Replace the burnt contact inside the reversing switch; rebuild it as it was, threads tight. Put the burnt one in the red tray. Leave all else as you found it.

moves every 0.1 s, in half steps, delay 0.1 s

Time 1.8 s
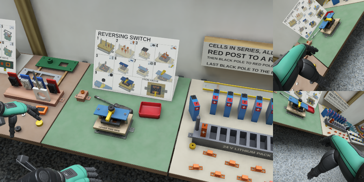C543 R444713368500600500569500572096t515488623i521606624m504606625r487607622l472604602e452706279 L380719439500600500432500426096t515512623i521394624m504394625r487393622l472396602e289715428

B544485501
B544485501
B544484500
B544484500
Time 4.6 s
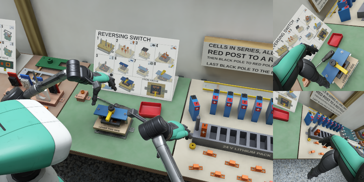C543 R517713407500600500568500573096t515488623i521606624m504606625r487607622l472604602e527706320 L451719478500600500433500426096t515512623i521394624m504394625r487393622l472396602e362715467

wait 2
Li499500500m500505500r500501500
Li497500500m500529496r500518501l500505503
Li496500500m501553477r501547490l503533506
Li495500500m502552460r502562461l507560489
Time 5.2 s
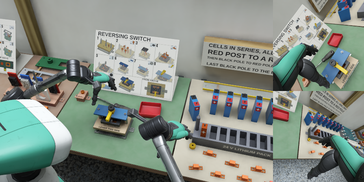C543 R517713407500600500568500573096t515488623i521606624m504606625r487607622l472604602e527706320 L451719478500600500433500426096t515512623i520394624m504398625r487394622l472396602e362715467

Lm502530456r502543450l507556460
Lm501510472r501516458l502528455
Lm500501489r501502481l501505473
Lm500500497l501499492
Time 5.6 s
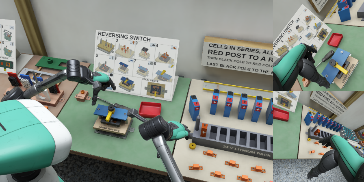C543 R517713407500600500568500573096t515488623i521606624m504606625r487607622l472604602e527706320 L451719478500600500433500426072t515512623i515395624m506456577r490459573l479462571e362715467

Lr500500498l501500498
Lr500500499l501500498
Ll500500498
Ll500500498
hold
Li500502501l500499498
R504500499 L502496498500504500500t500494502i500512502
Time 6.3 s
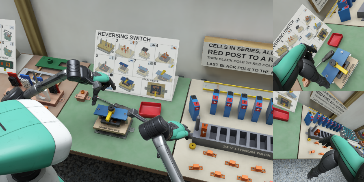C543 R517713407500600500568500573096t515488623i521606624m504606625r487607622l472604602e527706320 L451719478500600500433500426072t515512623i515395624m506456575r490460566l479461561e362715467

R509500497 L505488495500510500500t500489501i500517501
R519500493 L507488495500526500500t500489501i500513500
R530498491 L505494497500546500500t500489500i500510500
R543498487 L502500498500560500500t500489500i500511500
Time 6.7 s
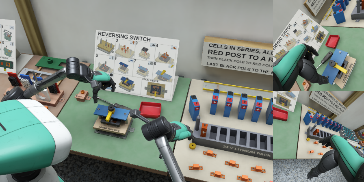C543 R519713406500600500568500573096t515488623i521606624m504606625r487607622l472604602e527706318 L452717477500600500427500432054t515502625i515411625m506456575r490460566l478461559e363715467

R551498486 L500500498500568500500t500488500i500513500
R557500483 L500500498500570498500t500489500i500510500
R562500482 L502500498498570498500t500490500i500505500
R564500482 L504500499500570500500t500501500i500501500
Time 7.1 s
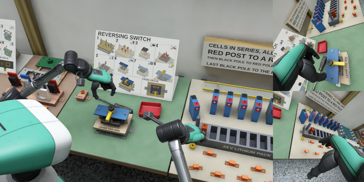C543 R530713403500600499568501573096t515488623i521606624m504606625r487607622l472604602e527705312 L453717477500600501402500478031t515487625i515425625m506456574r490460566l478461559e359715466

R564498482 L504502499500572500500t500489498i501515497m500500498r500500498l500500499
R562498482 L502504498500572500500t500499500i500501500m500501500r500500499l500501500
R560500481 L502504498500570500500t500496500r500500501
R553500484 L505504497500570500500t500499500m500500501r500500501
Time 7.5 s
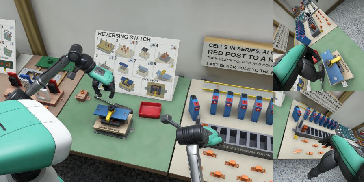C543 R543713399500600499568501573096t515488623i521606624m504606625r487607622l472604602e526704307 L453718476500600500404500529022t515481624i516431625m506457574r490460565l478461559e364717467

R545500487 L505504497500570500500t500498500
R534498491 L505506497502572500500
R523498494 L505506497502572500500e543468509
R513498496 L505506497500570500500e535450512
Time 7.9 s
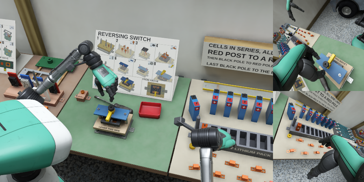C543 R552713397500600499568501573096t515488623i521606624m504606625r487607622l472604602e525703305 L455719475500600500431500573023t515480624i515427625m506457574r490460566l478461559e375716468

L502504498500570500500e533444509
L502504498500570500500e539446506
L502504498500570500500e540444504
L502504498500570500500e536430502
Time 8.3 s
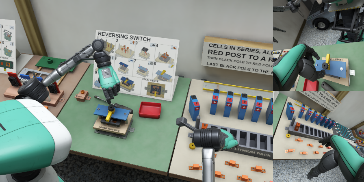C543 R553713396500600499568501573096t515488623i521606624m504606625r487607622l472604602e525703304 L455720475500600500469500595023t515480624i515427625m506457574r490460566l478461559e382705470

L502502498500570500500e535406500
L502502498500570500500e532392489
L500504500502568500500e538392480
L500504500502564500500e539404472
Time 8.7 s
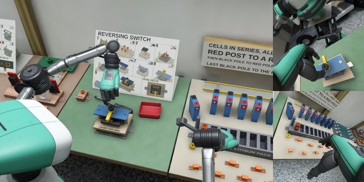C543 R553713396500600499568501573096t515488623i521606624m504606625r487607622l472604602e525703304 L456721474500600500526500597023t515480624i515427625m506457574r490460566l478461559e390688469

Re500502500 L500508500500560500500e544424469
L502518500500544500500e536454476
L502530498
L502530498
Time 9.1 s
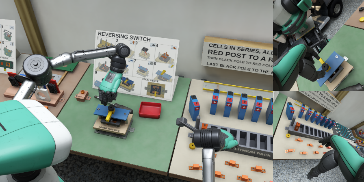C543 R553713396500600499568501573096t515488623i521606624m504606625r487607622l472604602e525703304 L457723474500600500558500581023t515480624i515427625m506457574r490460566l478461559e397672463

L500514500500500500500
hold
hold
hold
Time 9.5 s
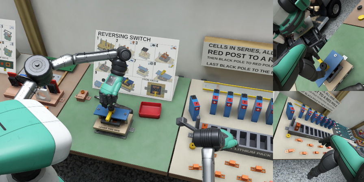C543 R553713397500600499568501573096t515488623i521606624m504606625r487607622l472604602e525703304 L457726473500600500559500581023t515480624i515427625m506457574r490460566l478461559e398673464

hold
L501510496
L503520494
L503524494
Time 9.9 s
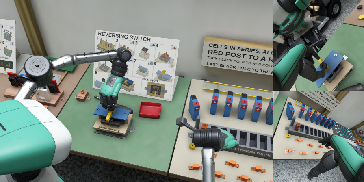C543 R553713396500600499568500573096t515488623i521606624m504606625r487607622l472604602e525703304 L458727473500600500559500581023t515480624i515427625m506457574r490460566l478461559e398673464

L503524496
L500524498
L500522500
L500512502
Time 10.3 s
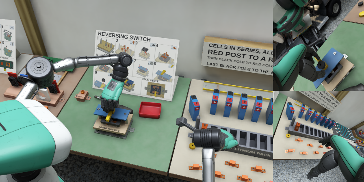C543 R553713396500600499568501573096t515488623i521606624m504606625r487607622l472604602e525703304 L458732472500600500559500581023t515480624i515427625m506457574r490460566l478461559e398675464

hold
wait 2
Lt500495500i500505500
hold
Lt500495500i500505500
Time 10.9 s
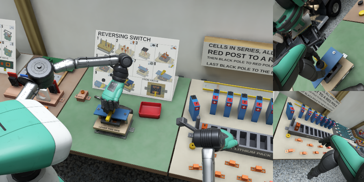C543 R553713396500600499568501573096t515488623i521606624m504606625r487607622l472604602e525703304 L458734473500600500559500581022t515479624i515428625m506457574r490460566l478461559e399676464

Lt500496500i500505500
Lt500496500i500505500
Lt500496500i500505500
Lt499500500i500501500
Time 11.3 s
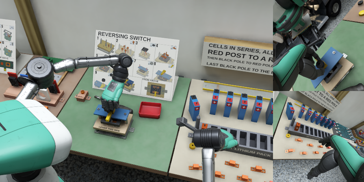C543 R553713396500600499568501573096t515488623i521606624m504606625r487607622l472604602e525703304 L458734473500600500559500581014t515474624i515434626m506457574r490460566l478461559e399676464

Lt500493498i501508498m500500499r500500499l501499499
Lt501485496i502515495m500500497r500500497l501499498
Lt502480494i503520493l501499497
L498500498500496500500m500500497r500500497
L498498498500490500500t502480494i503520493m500500497r500500497l501500498e496494501
L498498500500482500500m500500497r500500497l500500498e493496503
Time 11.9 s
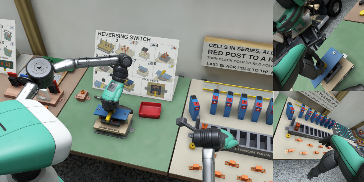C543 R553713396500600499568501573096t515488623i521606624m504606625r487607622l472604602e525703304 L458734472500600500558500581010t515472624i516437625m506456571r490460563l479460557e398676465

L500498500500474500500i503519494m500500497r500500497l500500498
L500498500500460500500
L498500498500446500500i502519493m500500497r500499497l500499498e466500513
L500500498500426500500
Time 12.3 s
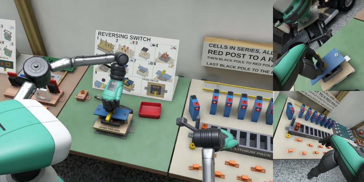C543 R553713396500600499568501573096t515488623i521606624m504606625r487607622l472604602e525703304 L458734472500600500537500593010t514472624i517437626m506456567r490460560l479460554e395676466

L500500498498406500500t504480494m500500497r500499498l500499498e416514521
L500500500498392500500
L500500500500388498500m500499498r500499499l500499499
L500500500500386500500
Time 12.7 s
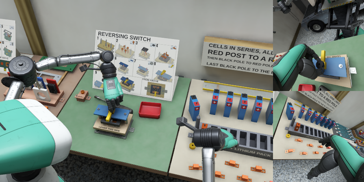C543 R553713397500600499568500573096t515488623i521606624m504606625r487607622l472604602e525703304 L458734473499600500471500596010t515472624i515437625m507456564r490459557l478459552e380678469

L500500500498386500500
L500500500498390498500t503479493r499499499l500500499
L500500500500396498500e424480480
L500500498500404500500
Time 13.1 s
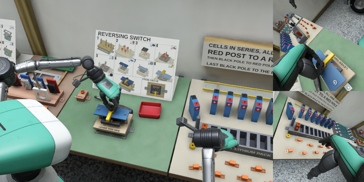C543 R553713396500600499568501573096t515488623i521606624m504606625r487607622l472604602e525703304 L458734473500600500411500546011t515472624i515437625m507455563r490458556l478458551e359677468

L500500498500412500500
L500500498498416500500
L500502498500418500500e493478491
L500502498500418502500e504502503
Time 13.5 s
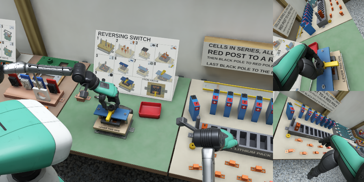C543 R553713397500600499568501573096t515488623i521606624m504606625r487607622l472604602e525704305 L458734473500600499401500484011t514471624i515436625m507455563r490458556l478458551e351671464

L500502498499414504500e520514511
L500502500499404504500
L500502500501392504500t505481494r500499500
L500502500503386505500
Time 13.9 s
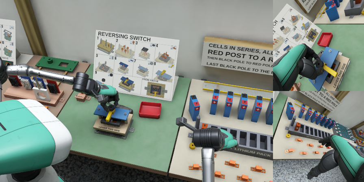C543 R553713397500600499568501573096t515488623i521606624m504606625r487607622l472604602e525704304 L458733473501600499430499428010t514471624i515436625m507455563r490458556l478458551e354671465

R500500498 L498502500503386505500
L498502500501386504500e615470492
L498502500501384504500
L498502500501384504500e608484481
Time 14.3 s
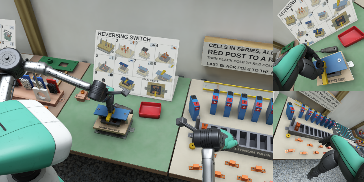C543 R553713396500600499568501573096t515488623i521606624m504606625r487607622l472604602e525703304 L458733473501600500493500400010t515471624i515436625m507455563r490457556l478458551e374665465

L498502500501384504500e599492478
L498502500499386504500
L498502500500388502500e569520487
L496502499500402502500e556504481
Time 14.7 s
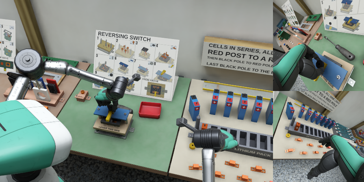C543 R553713396500600499568501573096t515488623i521606624m504606625r487607622l472604602e525703304 L458733473501600500575499434010t516471624i515436625m507455563r490457556l478458551e393663462

L496500497500422502500
L498500498500452502500
hold
hold
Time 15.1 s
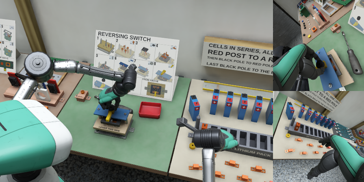C543 R553713396500600499568501573096t515488623i521606624m504606625r487607622l472604602e525703304 L458734473500600501597500475011t516472624i515436625m507455563r490457556l478458551e402665459

hold
Lt502483495i503516495
L500500500498508502500t501493498i501507498
L500498500498526502500t500501500i500499500e492488497
L500500500500550500500t500501500
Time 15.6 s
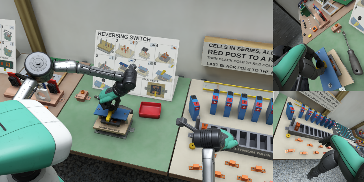C543 R553713396500600499568501573096t515488623i521606624m504606625r487607622l472604602e525703304 L458734473500600501597500475011t516472624i515436625m507455563r490457556l478458551e402665459

L498500500500578500500t499502500i500499500
L498498500500598500500t499502500i500498500e448476508
L498498500498606500500t499504500i500496500
L498498500498608500500e425484512
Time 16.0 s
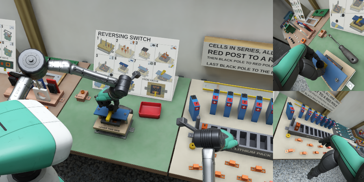C543 R553713396500600499568501573096t515488623i521606624m504606625r487607622l472604602e525703304 L458734473500600500578500438015t517475624i515434625m507455563r490457556l478458551e395661460

L500500500500608500500m500501504r500501502l500501501
L500500502500608498500i500499500m500501507r500500504l501502505
L500500500498608498500t499500500m500501507r500501504l501501504
L500500500498608498500m500500503r500503505l500500504
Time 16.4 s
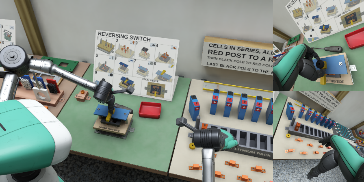C543 R553713396500600499568500573096t515488623i521606624m504606625r487607622l472604602e525703304 L458733473499600500513500401019t516478624i515430625m507456565r490458557l478459551e378660463

L500498500498606498500m500500502r500503504l500501504
L500498502500606498500m500500502r500501504l501501504
L500498502501602496500r500500502
L500500502499596496500m500500502r500500502
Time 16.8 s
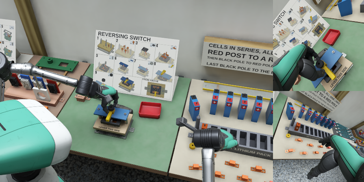C543 R553713396500600499568501573096t515488623i521606624m504606625r487607622l472604602e525703304 L458733473499600500433499426019t515478624i515430625m507457571r490460564l478461558e357669465

L502500502498590498500m500500502l500500501
L502500502498588498500
L502500502498590498500
L502500502498590498500
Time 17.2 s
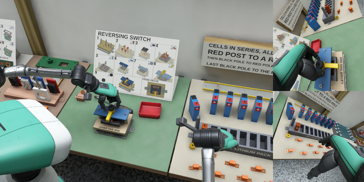C543 R553713396500600499568500573096t515488623i521606624m504606625r487607622l472604602e525703304 L458733473499600501401499484019t515478624i515429625m507457573r490460566l478461559e350677465

L502500502500594500500
L500500500500600500500e560514518
L500500498500604500500
L502498498500608498500e591510515
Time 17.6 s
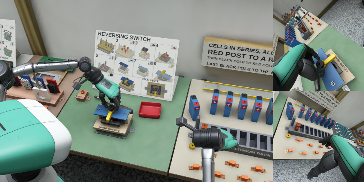C543 R553713396500600499568500573096t515488623i521606624m504606625r487607622l472604602e525703304 L458734473499600500413499549019t515478624i515430625m507457574r490460566l478461560e358681468

L500498498500608500500
L500500498500608500500e603502501
L500500498502608500500
L498500498502610500500e602498486
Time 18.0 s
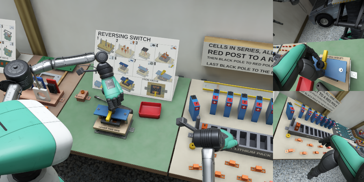C543 R553713397500600499568500573096t515488623i521606624m504606625r487607622l472604602e525704304 L458733473500600500471500596019t515478624i515430625m507457574r490460566l478461560e377683470

L498500500502606502500
L498500502502590502500
L498502502502568502500e547492483
L498500502502538502500
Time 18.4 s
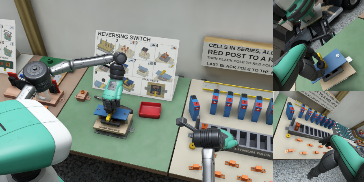C543 R553713396500600499568501573096t515488623i521606624m504606625r487607622l472604602e525703304 L458733472501600499542501591019t515478624i515430625m507457574r490460566l478461560e394683467

hold
L498500500502502500500
hold
hold
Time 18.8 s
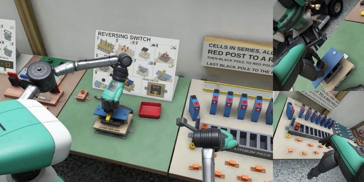C543 R553713396500600499568501573096t515488623i521606624m504606625r487607622l472604602e525703304 L458733472500600499557501582019t515478624i515430625m507457574r490460566l478461560e398682466

Lt500498500i500503500
Lt500495500i500505500
Li500505500
Lt500496500i500505500
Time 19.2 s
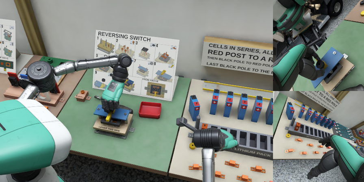C543 R553713396500600499568501573096t515488623i521606624m504606625r487607622l472604602e525703304 L458734472500600500557500582015t515475624i515433625m507457574r490460566l478461560e397682466

Lt500501500i500505500
Lt500498499i500503499
Lt500493498i501507498m500499499r500499499l501500499
Lt500490498i501507498m500500497r500500497l501500497
L500500500500496500500t501494499i501504499
L500498500500476500500m500500497r500500497l500500497
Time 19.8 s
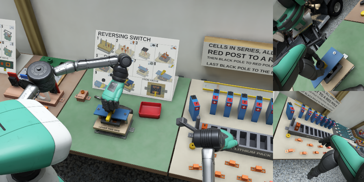C543 R553713396500600499568501573096t515488623i521606624m504606625r487607622l472604602e525703304 L458734472500600500557500582013t515474624i515435625m507456572r490460565l479461558e397682466

L498498500500452500500m500500497r500500497
L498500500500424500500m500500497r500499498l500499498
L498500500500404500500i500505499r500499498e420498517
L500500500500394500500t501494499m500499498l500499498
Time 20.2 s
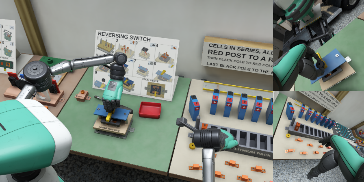C543 R553713396500600499568501573096t515488623i521606624m504606625r487607622l472604602e525703304 L458734473500600500528500596012t515473624i516436625m507457568r490460561l479460555e391683468

L500498500500390498500t502493499i501506499m500499498r500499498
L500498502498390498500t502492498i501507498m500500497r500499498l500499498e390496502
L500500502498392498500t502491498i501508497m500500497r500499498
L500500500498392500500t503490498i501510497r500499498l500499498
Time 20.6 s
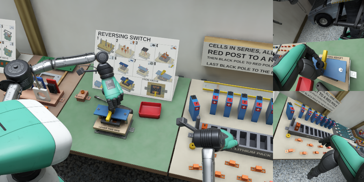C543 R553713396500600499568501573096t515488623i521606624m504606625r487607622l472604602e525703304 L458734473499600501454499589012t514473624i516436625m507456566r490459559l478459553e372682470

Re500500498 L500500500500392498500m500499498e413488484
L500498500500396498500r500499498
L500498500500402498500
L500500498500408500500
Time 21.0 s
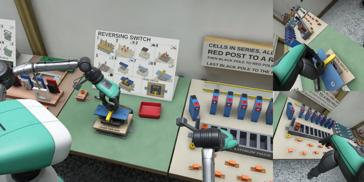C543 R553713396500600499568500573096t515488623i521606624m504606625r487607622l472604602e525703304 L458734473499600500406499533012t515472624i515436625m507455563r490458557l478458551e355680467

L500500498500410500500
L500500498500410500500e496492497
L500500498500406502500
L500500500500402502500
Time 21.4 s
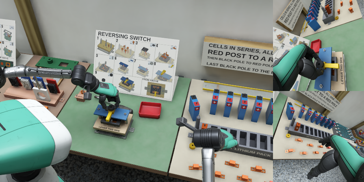C543 R553713396500600499568501573096t515488623i521606624m504606625r487607622l472604602e525703304 L458733474500600500405500468012t514472624i515436625m507455563r490457556l478458551e350677465

L500500500502396502500
L500502500502392502500
L500502500501390504500
L500500500501390504500e608470499
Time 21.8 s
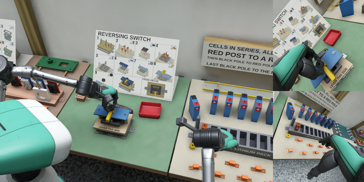C543 R553713396500600499568500573096t515488623i521606624m504606625r487607622l472604602e525703304 L458733474501600499450500413012t514472624i515436625m507455563r490457556l478458551e361673467

L500500500501390504500e611470490
L500500500501390504500e608476483
L500500500501390504500
L498500500501390504500e589492478
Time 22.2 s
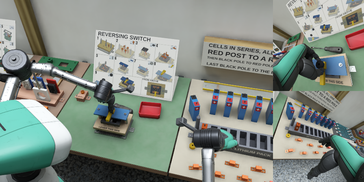C543 R553713396500600499568501573096t515488623i521606624m504606625r487607622l472604602e525703304 L458733473501600500525499403012t514473624i515436625m507455563r490457556l478458551e382667466

L498500500500390502500e581488473
L498500500500396502500t504489497e570482469
L500500498500412502500e551492476
L500500498500434502500
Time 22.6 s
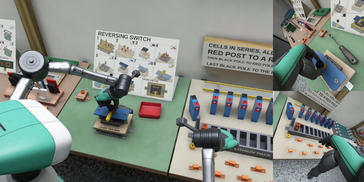C543 R553713396500600499568500573096t515488623i521606624m504606625r487607622l472604602e525703304 L458733473501600500585500447012t514473624i515437625m507455563r490457556l478458551e398665461

L500500500500464502500
hold
hold
Lt504491498i501509498
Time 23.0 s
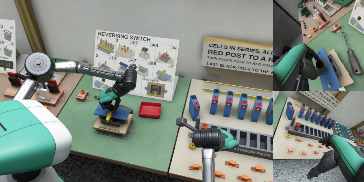C543 R553713396500600499568500573096t515488623i521606624m504606625r487607622l472604602e525703304 L458733473500600501597500475012t515472624i515436625m507455563r490457556l478458551e402666459

Lt502495499i501504499
L500500500498506500500t499500500i501500500
L500500500500526500500t500501500i500499500
L500500500500550500500t500502500i500499500e480480499
